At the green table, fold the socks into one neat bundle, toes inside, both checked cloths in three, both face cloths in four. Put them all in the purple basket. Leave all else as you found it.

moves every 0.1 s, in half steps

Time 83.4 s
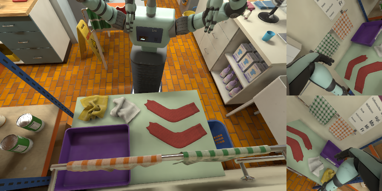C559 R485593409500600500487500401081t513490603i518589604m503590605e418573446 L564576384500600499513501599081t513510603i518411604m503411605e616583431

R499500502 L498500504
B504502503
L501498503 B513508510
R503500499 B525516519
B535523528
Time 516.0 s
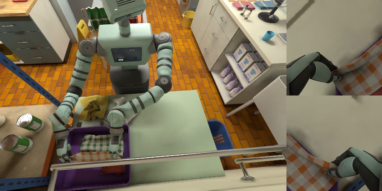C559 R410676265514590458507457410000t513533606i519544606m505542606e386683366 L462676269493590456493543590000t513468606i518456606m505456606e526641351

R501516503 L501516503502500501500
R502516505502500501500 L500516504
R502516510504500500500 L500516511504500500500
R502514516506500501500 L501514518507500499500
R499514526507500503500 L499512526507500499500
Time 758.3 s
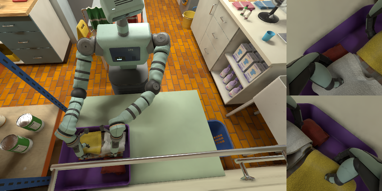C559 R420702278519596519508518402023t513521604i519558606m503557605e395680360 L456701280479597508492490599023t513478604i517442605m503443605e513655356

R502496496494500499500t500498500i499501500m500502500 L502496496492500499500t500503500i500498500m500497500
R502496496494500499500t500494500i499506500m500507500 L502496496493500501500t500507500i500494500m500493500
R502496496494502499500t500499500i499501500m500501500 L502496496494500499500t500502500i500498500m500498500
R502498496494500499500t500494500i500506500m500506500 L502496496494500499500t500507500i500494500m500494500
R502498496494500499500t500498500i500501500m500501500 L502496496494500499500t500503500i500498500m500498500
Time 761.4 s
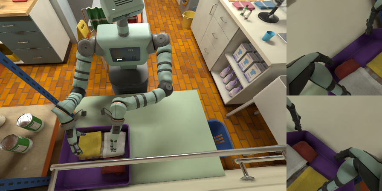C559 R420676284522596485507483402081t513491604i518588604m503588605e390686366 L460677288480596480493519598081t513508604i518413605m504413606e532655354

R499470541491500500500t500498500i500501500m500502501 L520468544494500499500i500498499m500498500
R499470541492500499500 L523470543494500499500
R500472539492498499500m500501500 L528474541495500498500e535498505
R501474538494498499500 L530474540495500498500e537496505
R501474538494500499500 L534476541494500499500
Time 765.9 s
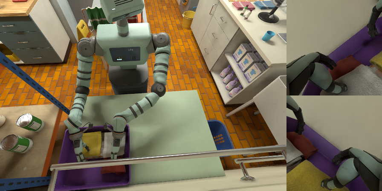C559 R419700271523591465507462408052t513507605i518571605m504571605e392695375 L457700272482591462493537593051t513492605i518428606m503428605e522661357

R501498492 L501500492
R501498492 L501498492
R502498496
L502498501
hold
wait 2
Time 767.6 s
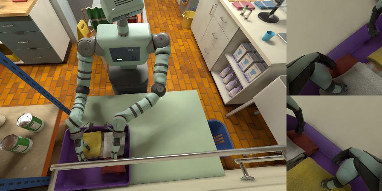C559 R419702272523591465507462408052t513507605i518571605m504571605e392696377 L457702273482591462493537593051t513492605i518428606m503428605e522663358

R501500498 L503500499
R502498496 L502498496
R502498495 L502498495
R501498492 L501498494
R502498490 L502498490
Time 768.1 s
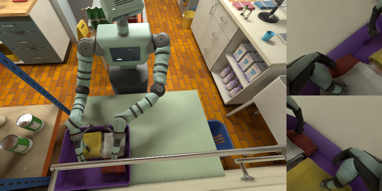C559 R419702271523591465507462408052t513507605i518571605m504571605e392695375 L458702272482591462493537593052t513493605i518428606m503428605e521662357

R502500490 L502498490t500500499
R501498494 L501498494
Lt499500499
hold
hold
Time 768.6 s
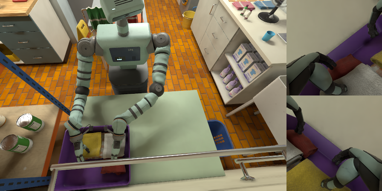C559 R420702269523591465507462408052t513507605i518571605m504571605e392694374 L458702270482591462493537593052t512493604i518428606m503428605e520661357

R501484503506500501500i500501500m500501500 L501486503504500500500t500500501i500499500
R501472503513500501500t500499500 L501472503511500500500t500501501m500499500
R501474503513500501500i500501500 L501472503513500501500e500474489
R500480504513500501500i500501500m500501500 L500478504513500501500e500476491
R501488507515500500500 L501484507514500502500
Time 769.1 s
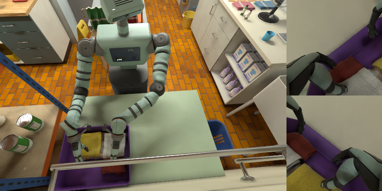C559 R420697270523594475507473404054t513506605i518572605m504572605e393691370 L457697271481594472493527596054t512494605i518428606m503427605e520657355

R500496509517500501500i500501500m500501500 L499488508517500501500i500499500m500499500
R499502513519500502500 L498494510517500501500
R498504514519500502500t500499500m500501500 L497494512517500501500
R501504513519500502500 L498496510517500501500
R500506511516500503500 L499498508514500502500
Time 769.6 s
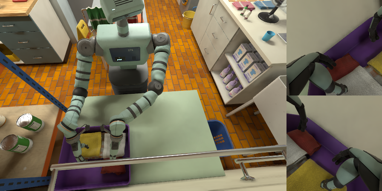C559 R419699273522597492507490401055t513505605i518573605m504573605e393687366 L457696273480597487492511599055t512495605i518427606m503427605e517654355

R500510509510500502500 L500498504508500501500
R500512504506500501500
R501516503
R501518503502500501500
R501516503502500501500
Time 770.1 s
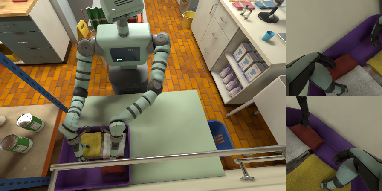C559 R419703274521598497507495400055t513505605i518573605m504574605e394687366 L457696273480597490493509599055t512495605i518427606m503427605e516653355

R501512503502500501500t500501500i500498500m500498500
R500506504500500500500t500502500m500499500 L501498503
R499500506498500499500t500509500i500494500m500496500e506506507
R500498509496500500500t500503500i500497500m500496500
R500498509496500500500t500503500i500496500m500495500 L501498503
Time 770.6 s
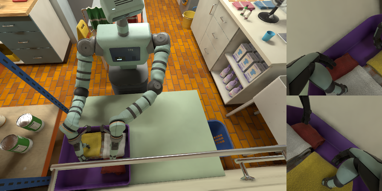C559 R419704275521598496507494400046t513510605i518569605m504570605e395689367 L457696273480597490493509599055t512495605i518427606m503427605e516653355

R500498509496500500500m500499500
R500498509494500499500t500508499i500494499m500498499
R503496508t500500499i500498500m500498500
R500498509496500498500t500504500i500496500m500495500
R500498509494500499500t500503500
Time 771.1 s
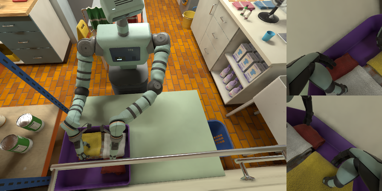C559 R419704277522597491507489401038t513514604i518564605m504565605e394691370 L457696273480597490493509599055t512495605i518427606m503427605e516653355

R500498509491500500500i500495500m500495500
R500498509491500500500t500504500m500495500
R500498509492500499500t500509498i500494499m500497499
R501498507490500498500t501520495i499487497m500494498
R499500506489500500500t502527490i499482494m500491497
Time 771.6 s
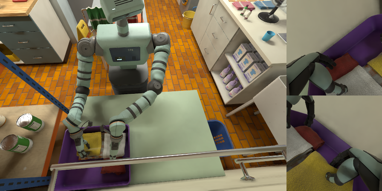C559 R419704278522596483507481402020t513525603i518555604m504559604e393694374 L457696273480597490493509599055t512495605i518427606m503427605e516653355

R499498506491500500500t502522492i499485495m500491498
R499498508492500499500i500489497m500492499
R500498509492500499500t501513494
R501500507492500499500t501514494i500487496m500495499
R501500507492500499500t501516493i500486494m500494498
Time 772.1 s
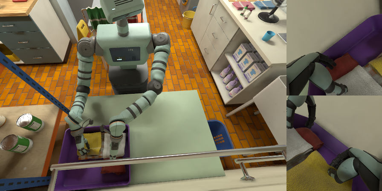C559 R419704280523594475507472404003t514534601i517549604m504550603e392697379 L457696273480597490493509599055t512495605i518427606m503427605e516653355

R499498506491500500500t501517493i499486494
R499500506493500501500t501518492i499485494m500494498
R501500507494500499500
R500498504492500499500t502518492i499484494m500493498
R500500504492500499500i499483493
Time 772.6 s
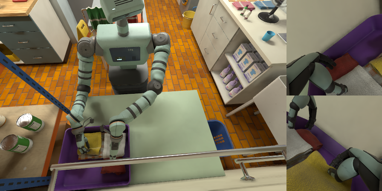C559 R419704280523592468507465406001t513535602i516549605m503549604e391699382 L457696273480597490493509599055t512495605i518427606m503427605e516653355

R500500504494500499500t502519491m501493498
R501498503t502520490i499482492m501492497
R502496501497500501500i493487494
Ri494486494
R501498503498500499500i500484493
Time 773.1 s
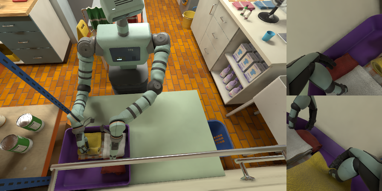C559 R419703280523591465507463407000t509535602i515546604m503548604e391700383 L457696273480597490493509599055t512495605i518427606m503427605e516653355

Rt506520490
Rt506521490m501491496
Rt506521490i501484492
hold
R501498498504500500500
R501496494510500502500m500491496
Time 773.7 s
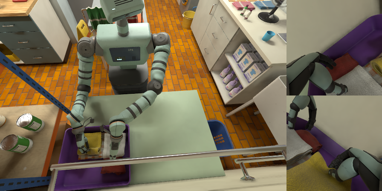C559 R419703280523592467507465407000t511535602i518546605m504549605e391700383 L457696273480597490493509599055t512495605i518427606m503427605e516653355

R501494492512500503500
R501496492511500500500t505522489
R501494492511500500500
R501494492511500500500
R501494492511500500500
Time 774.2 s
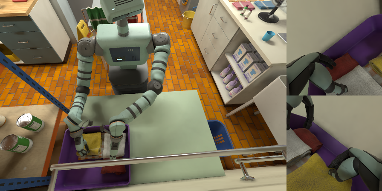C559 R419703277523595477507475403000t511535602i518546605m504548605e392696376 L457696273480597490493509599055t512495605i518427606m503427605e516653355

R501496492510500502500
R502496496506500501500
hold
hold
hold
R501500498504500502500
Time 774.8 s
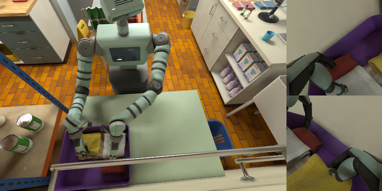C559 R419702276523596481507479402000t511535602i518546605m504548605e392694374 L457696273480597490493509599055t512495605i518427606m503427605e516653355

R502500495506500501500
R503498493506500501500
R503496493506500501500
R502498495506500501500i499484492
R502496495506500501500
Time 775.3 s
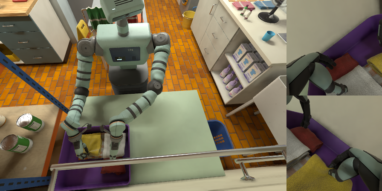C559 R419702274522597487507485401000t510535602i517546605m504548604e394691370 L457696273480597490493509599055t512495605i518427606m503427605e516653355

R502498495506500501500
R502498495506500501500
R503498497
R502498501
hold
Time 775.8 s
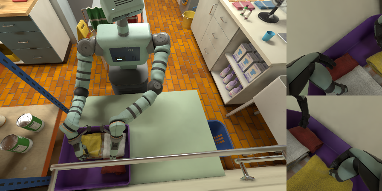C559 R420702273522597492507490401000t510535602i516546604m504548604e395688367 L457696273480597490493509599055t512495605i518427606m503427605e516653355

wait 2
R500498500
Rt505515494i501488495m500494498
R502498501t504503500i501498499m500499500
R502498501t503494502i501504501m500502501
Rt502493502i499505501
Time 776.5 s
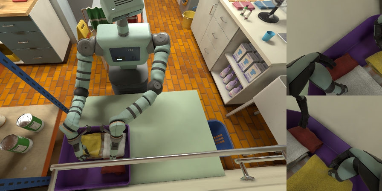C559 R420702273522597492507490401002t511533603i518547605m504549605e395688367 L457696273480597490493509599055t512495605i518427606m503427605e516653355

Rt502493501i500504500m500502500
hold
Ri500502500m500502500
R500498500t500498500i500502500m500502500
Rt500498500i500503500m500503500
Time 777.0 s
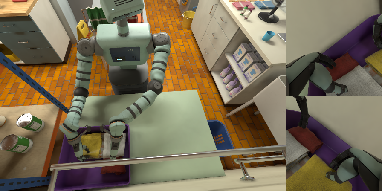C559 R420702273522597492507490401013t513526604i518552605m504552605e395688367 L457696273480597490493509599055t512495605i518427606m503427605e516653355

R502496501t500497500i500504500m500504500
hold
Rt500498500
Rt500497500i500502500m500502500
Rt500497500i500502500m500503500
Ri500502500m500502500
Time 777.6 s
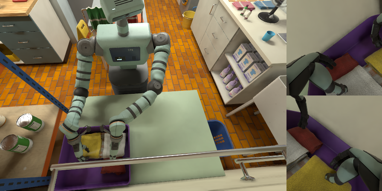C559 R420702272522597491507490401022t512522604i518557605m504557605e395688366 L457696273480597490493509599055t512495605i518427606m503427605e516653355

hold
Rt500498500i500502500m500502500
R501496503t500497500i500503500m500503500
R501494503i500502500m500502500
R499490502497500501500t500494500i500506500m500505500
R501486503t500497500i500502500m500502500
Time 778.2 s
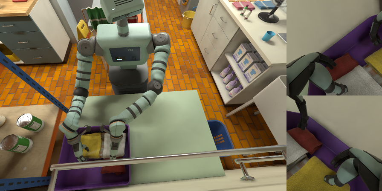C559 R420700272521597491507489401033t512517604i518562605m504562605e395688366 L457696273480597490493509599055t512495605i518427606m503427605e516653355

R500480504498500499500t500493500i500507500m500507500
R500474504496500498500t500498500i500502500m500502500
R500470504t500493500i500507500m500507500
R501468507497500501500t501498500i500501500m500501500
R501468512496500500500t501493500i500506500m500506500
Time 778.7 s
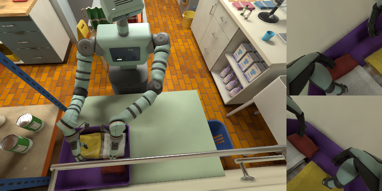C559 R420693273522597488507486401044t513511604i518568605m503568606e394687366 L457696273480597490493509599055t512495605i518427606m503427605e516653355

R499468517494500499500t500498500i500501500m500502500
R498466525494500499500t500493500i500507500m500507500
R498462534494500499500t500498500i500502500m500502500
R497460542494498499500t500493500i500507500m500506500
R496460549494498499500t500498500i500502500m500502500
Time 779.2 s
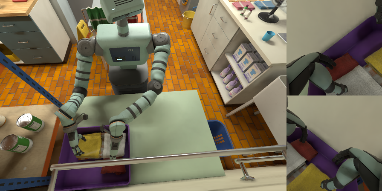C559 R419683282522596481507479402058t513504605i518575606m503575606e391689369 L457696273480597490493509599055t512495605i518427606m503427605e516653355

R496458553494500499500t500493500i500507500m500507500
R496458553494500499500t500491500i500508500m500509500
R498474534i500508500
hold
hold
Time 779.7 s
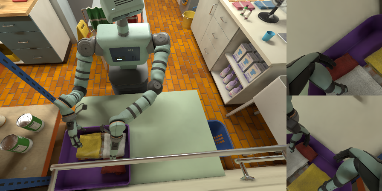C559 R418676290522595478507476403077t513494605i518585606m503584606e389691372 L457696273480597490493509599055t512495605i518427606m503427605e516653355

R502498501
Rt500498500i500502500m500502500 L500496504t500504500i500496500m500496500
R500496504 L500486509
R499494506498500499500t500497499i500502499m500503499 L501476513497500501500
R500492509 L501472518496500500500t500505500i500495500m500495500
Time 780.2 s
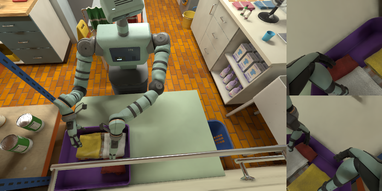C559 R418675291523595477507475403081t512492604i518585606m503586605e389691372 L456692275480597488492510599062t512498605i518423606m503423605e518653355

R502490510498500499500t500498499i500503499m500503500 L502470521i500496500m500496500
R501490512t500498499i500505498m500503500 L504470521498500499500t500507500i500493500m500493500
R500490511497500501500e506504501 L502470525498500499500t500504500i500497500m500497500
R499488513e506504501 L504468526496500500500t501505499i500496499m500495500
R502486514498500499500i500503499e499500502 L507468529494500499500t501503499i500497499m500496500
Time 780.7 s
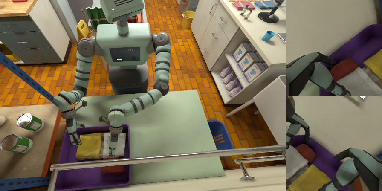C559 R418672293523594476507473404081t512490603i518586605m503590605e389692373 L457684281480597484492514599078t513506604i518416605m503415605e525652354

R502484516496500500500e497500503 L511466533494500499500
R503482519 L515464535494500499500t500502500
R503482519498500499500 L518466539494500499500t500502500i500498500m500498500
R502480521496500498500 L520466539496500500500i500499500m500499500e537494501
R503482523496500500500 L523468543496500498500t500502500i500498500m500498500e537492501
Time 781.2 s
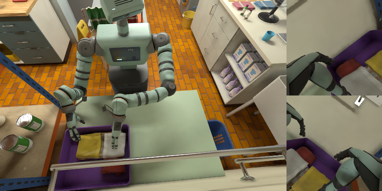C559 R418668298523593472507470405081t512490603i518588605m503590605e388692373 L462674291480596478492521598081t513509604i518412605m503412605e535652354

R503482523 L524468544495500498500m500498500
R502482525498500499500 L526470544494500499500
R501484527496500498500 L531474544495500498500
R501486531496500500500 L534476546496500498500
R501484533 L539476550496502498500
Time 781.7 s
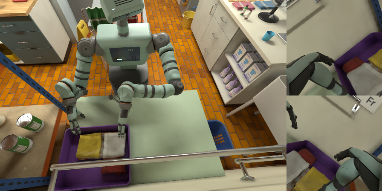C559 R419663305523592469507467406081t512490603i518588605m503590605e387693375 L471666303481594472492527596081t513511603i518412605m503410605e546653356

R500486535497500501500 L545476553495502498500
R499486537496500500500 L547476552494500499500
R499486541e493504510 L550480555496500500500
R498486543498500499500e492502508 L555480557496500498500
R500488544498500499500 L560480557496498498500
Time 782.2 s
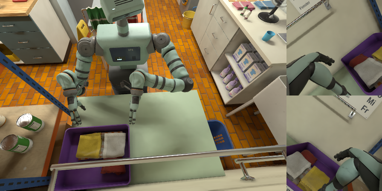C559 R418660316523591466506464407081t512490603i518588605m503590605e384693377 L485660318481592466493533594081t513511603i518412605m503410605e560652361

R501490542497500501500 L556484556496498498500
R499492526 L535490535498500499500
R500496511500498500500 L512498512
R499500502
hold
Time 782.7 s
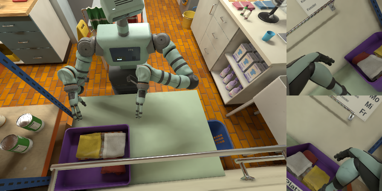C559 R418658320523591465507463408081t512490603i518588605m503590605e381693379 L491658323481592465493534594081t513511603i518412605m503410605e568651365

hold
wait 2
R499498502
hold
R501498503
hold
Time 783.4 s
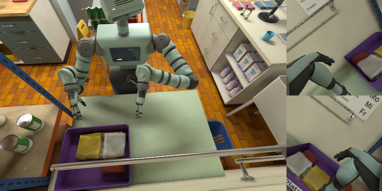C559 R418658320523591465507463407081t512490603i518588605m503590605e381693379 L491658323482592465493534594081t513511603i518412605m503410605e568651365

hold
hold
hold
hold
hold
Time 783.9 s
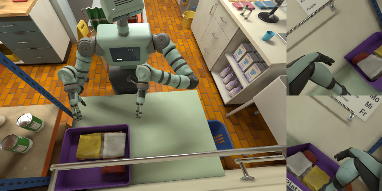C559 R419658320523591465507463407081t512490603i518588605m503590605e381693379 L491658323482592465493534594081t513511603i518412605m503410605e568651365

hold
hold
hold
hold
hold
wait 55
done
